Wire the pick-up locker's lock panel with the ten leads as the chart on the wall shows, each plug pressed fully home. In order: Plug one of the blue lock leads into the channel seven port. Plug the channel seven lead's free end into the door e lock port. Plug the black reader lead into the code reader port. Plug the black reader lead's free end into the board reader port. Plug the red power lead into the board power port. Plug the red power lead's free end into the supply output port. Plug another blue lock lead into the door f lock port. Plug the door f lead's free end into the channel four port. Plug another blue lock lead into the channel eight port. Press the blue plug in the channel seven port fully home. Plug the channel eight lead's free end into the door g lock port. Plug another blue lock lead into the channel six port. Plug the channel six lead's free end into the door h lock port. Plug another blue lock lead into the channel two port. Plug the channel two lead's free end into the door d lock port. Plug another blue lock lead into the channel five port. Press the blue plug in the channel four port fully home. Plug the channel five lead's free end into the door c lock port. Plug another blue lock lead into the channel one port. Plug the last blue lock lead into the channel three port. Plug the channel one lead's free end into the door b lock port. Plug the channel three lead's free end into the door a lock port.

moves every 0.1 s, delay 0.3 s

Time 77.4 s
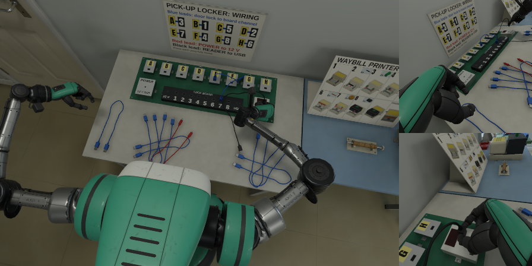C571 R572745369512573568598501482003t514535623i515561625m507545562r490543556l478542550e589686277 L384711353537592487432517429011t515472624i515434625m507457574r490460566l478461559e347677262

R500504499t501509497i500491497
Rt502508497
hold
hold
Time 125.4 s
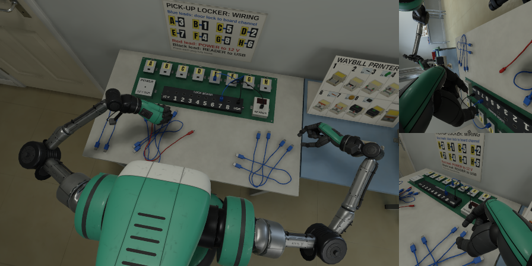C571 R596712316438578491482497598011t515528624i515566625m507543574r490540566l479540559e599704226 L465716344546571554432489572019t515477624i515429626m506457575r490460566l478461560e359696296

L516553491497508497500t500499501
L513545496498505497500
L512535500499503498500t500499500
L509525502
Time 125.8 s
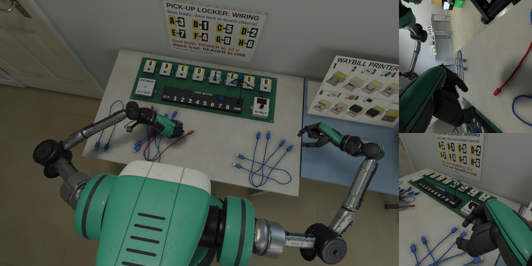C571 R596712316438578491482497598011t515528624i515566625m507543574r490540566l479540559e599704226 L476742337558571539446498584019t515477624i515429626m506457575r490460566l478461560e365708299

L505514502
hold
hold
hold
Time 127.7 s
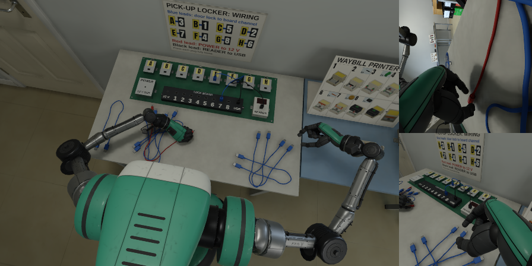C571 R596712316438578491482497598011t515528624i515566625m507543574r490540566l479540559e599704226 L485762340562570535451500587007t516469623i516437624m507457571r490460563l479461557e376720303

Li498492501
Lt500504500i499495500m500500502r500500502l500500501
hold
Lt501497500i500501500
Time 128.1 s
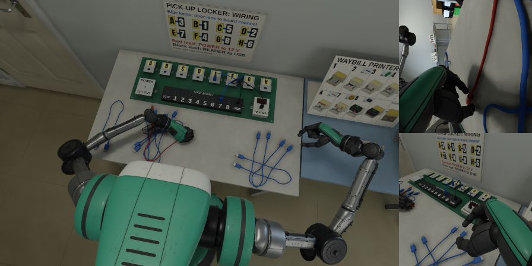C571 R596712316438578491482497598011t515528624i515566625m507543574r490540566l479540559e599704226 L485763340562570535451500587014t515473625i515432626m507457573r490460565l479461559e376720303

Lt501495500i500504500
Li500505500
Lt501495500i501505500
Lt501496500i501505500
Lt501496500i501506500
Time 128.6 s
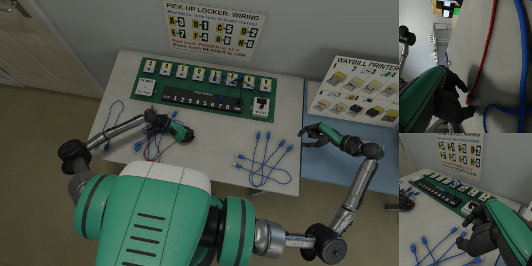C571 R596712316438578491482497598011t515528624i515566625m507543574r490540566l479540559e599704226 L485763340562570535451500587013t514472624i515431626m507457574r490460566l478461559e376720303

Lt500496500i500507500
Lt500496500i500507500
Lt500496500i501507500
Lt500495500i501509499
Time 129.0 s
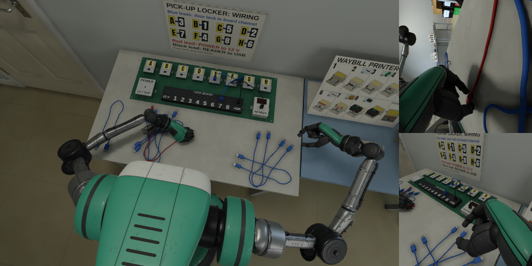C571 R596712316438578491482497598011t515528624i515566625m507543574r490540566l479540559e599704226 L485763340562570535451500587006t515467624i515436626m507457574r490460566l478461559e376720303

Lt500499500i501506499
Lt501495498i502509497m500500499r500500499
Lt501490496i502512495m500500497r500500497l501500497
Lt501488495i502513495
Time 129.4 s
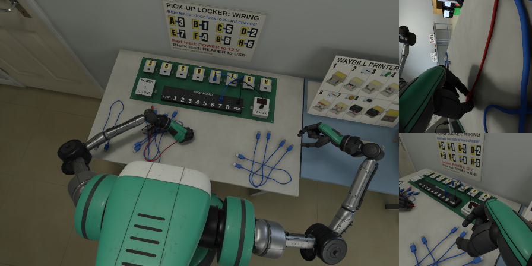C571 R596712316438578491482497598011t515528624i515566625m507543574r490540566l479540559e599704226 L485763340562570535451500587001t515465625i515440627m507457574r490460566l478461559e376720303

Lt501488496m500500497r500500497
Lm500500497r500500497l501500498
Lm500500497r500500497l501500498
Lm500500497r500500497l500500498
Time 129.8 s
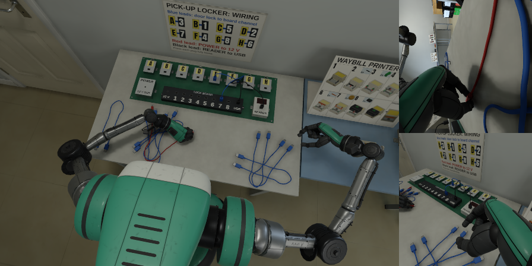C571 R596712316438578491482497598011t515528624i515566625m507543574r490540566l479540559e599704226 L485763340562570535451500587000t515464624i516442626m507457571r490460563l479461557e376720303

Lm500500497r500500497l500500498
L500500501
L500491501m500500497r500499497l500499498e498493504
L500479500
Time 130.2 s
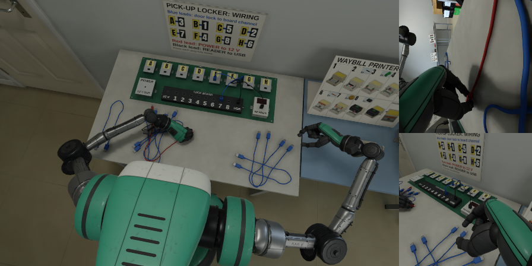C571 R596712316438578491482497598011t515528624i515566625m507543574r490540566l479540559e599704226 L485763340562570535451500587000t515464624i516442626m507457568r490460560l479461554e376720303

L503464499t501492498i501509498m500500497
L507454498t501495499i501506499m500499499r499498500l500499499
L513448497501500499500m500499501l500499501
L520445498501500497500t501494498r499499502l500500501
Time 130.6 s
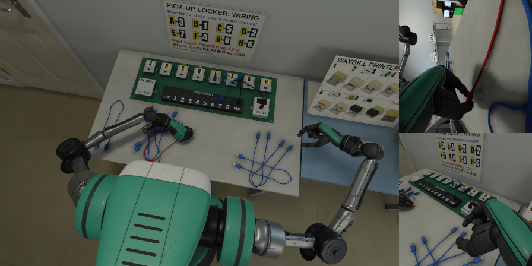C571 R596712316438578491482497598011t515528624i515566625m507543574r490540566l479540559e599704226 L485757340562570535451500587000t515464624i516442626m507456565r491459557l479460552e375717304

L526444500501500496500m500500502r500500502l500501502e517486520
L530445501502500496500
L532447502503500496500
L534448502503500496500m500500501
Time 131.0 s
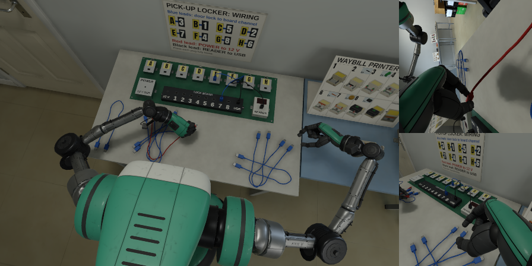C571 R596712316438578491482497598011t515528624i515566625m507543574r490540566l479540559e599704226 L492736339563569536450500587002t515465624i516442626m507455565r490458558l478459553e379712311

L534448503502500496500e531482521
L534448503502500495500e532479519
L532448501503500495500t500493498i501507497e531479516
L530447499504500494500t500494499i501507498e530478514
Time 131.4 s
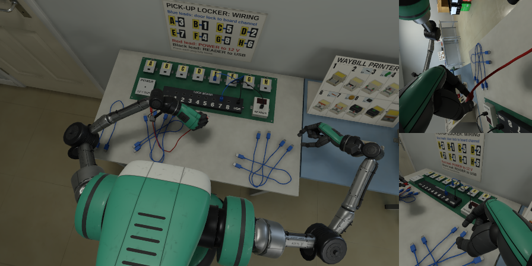C571 R596712316438578491482497598011t515528624i515566625m507543574r490540566l479540559e599704226 L505714341567564538450499587001t515465624i516442627m507456566r490458559l478460554e391705320

L526446497504500494500t500493499e527476511
L522444494503500494500i501506498e523474508
L519442492503500494500t501493498
L517442492503500495500
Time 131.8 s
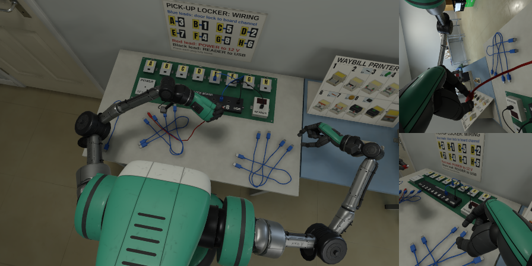C571 R596712316438578491482497598011t515528624i515566625m507543574r490540566l479540559e599704226 L517695341570559540451499587001t515465624i516442626m507456567r490458559l478460554e401698325

L514441492503500495500
L509441491503500495500
L489450491503500495500i501507498e499477499
L467462491503499496500e477487497
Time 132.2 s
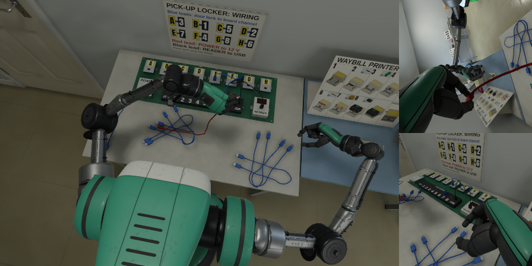C571 R596712316438578491482497598011t515528624i515566625m507543574r490540566l479540559e599704226 L527668339575551543451499587001t515465625i516442626m507456567r490458559l478460554e413684328

L450472493502499496500t501492498e465499496
L445477493502500497500t501493498e463503494
L449484494t501492498i501508498e466504493
L457486495t501491497i502509497m500500499r500500499l501499499e470501492
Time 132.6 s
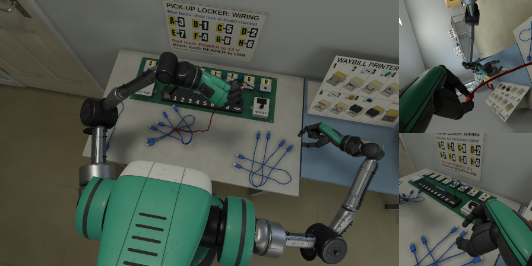C571 R596712316438578491482497598011t515528624i515566625m507543574r490540566l479540559e599704226 L520649335577544545450499587001t515465625i516442626m507456567r490458559l478460554e407678327

L467490496499500500500t501490497i502510497m500500498r500499498e477501493
L475492497t501489496i502511496m500500497l500499498
L485496499t501488496i501512496r500499498
Lt501491497i501509497
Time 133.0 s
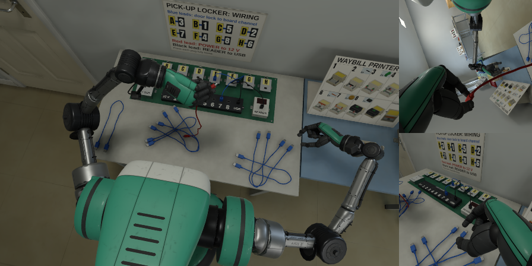C571 R596712316438578491482497598011t515528624i515566625m507543574r490540566l479540559e599704226 L500642332578542546450498587001t515464625i516442626m507456566r490458559l479459553e395679324

Lt500494499i500506499
Lt500494498m499500501r500501501l501500501
Li501506498m499500502r500501502l501501502
Lm500500503
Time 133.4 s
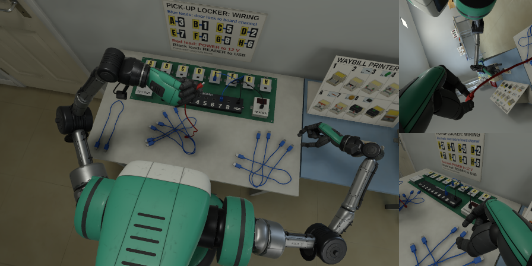C571 R596712316438578491482497598011t515528624i515566625m507543574r490540566l479540559e599704226 L495640332578542546450499587001t515464624i516442626m507456564r490457557l478459552e393679323

hold
hold
hold
hold
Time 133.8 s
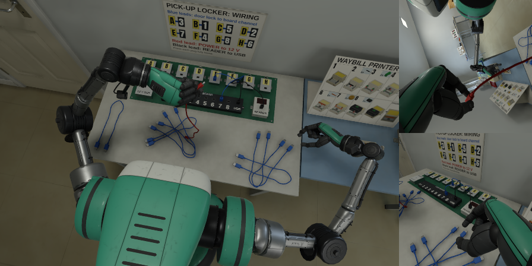C571 R596712316438578491482497598011t515528624i515566625m507543574r490540566l479540559e599704226 L495640332578542546450499587001t515465624i516441626m506456566r490458559l479460553e393679323

hold
hold
hold
hold
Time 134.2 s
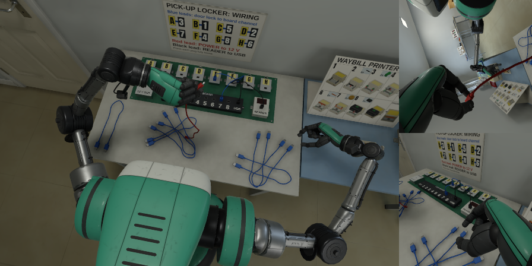C571 R596712316438578491482497598011t515528624i515566625m507543574r490540566l479540559e599704226 L495641332578542546450499587001t515464624i516441626m507456567r490458559l479460554e393679323

L494511505
L489524511499500500500
L485534517494498500500
L484537519488495501500e478524490
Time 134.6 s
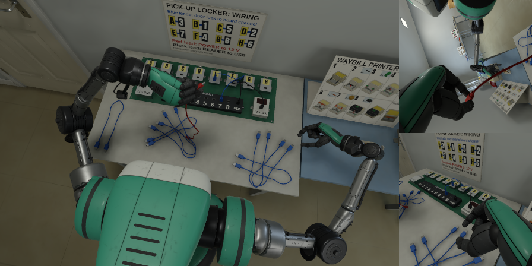C571 R596712316438578491482497598011t515528624i515566625m507543574r490540566l479540559e599704226 L495641332578542546450499587001t515464624i516441626m507456567r490458559l479460554e392680323

L483539519482492502500e476521487
L484538519478490503500e477518486
L485536518476489503500i501507498r500500501
L486535518475488503500
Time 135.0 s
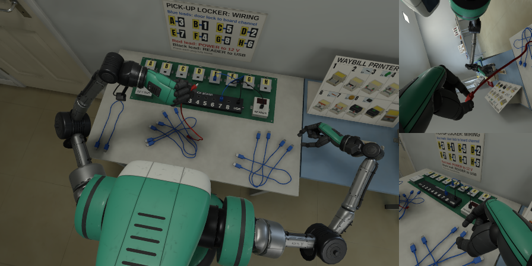C571 R596712316438578491482497598011t515528624i515566625m507543574r490540566l479540559e599704226 L489655338576548544446509584001t515464624i516441626m507456567r490458559l479460554e384690319

L486534518474488502500
L486532518474487502500
L487531517474487502500
L487530516474486503500e486503488
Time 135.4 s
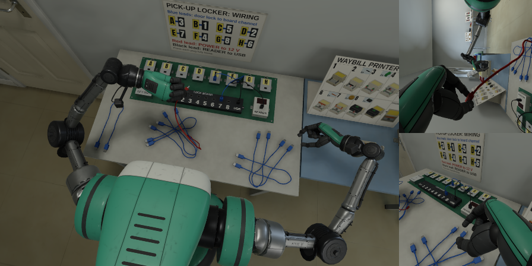C571 R596712316438578491482497598011t515528624i515566625m507543574r490540566l479540559e599704226 L482671346567564536433533566001t515465624i516441626m507456567r490458560l479460554e376696314

L488530517473486503500e487502489
L487529517474485502500
L488530517474485502500
L487530517474485502500
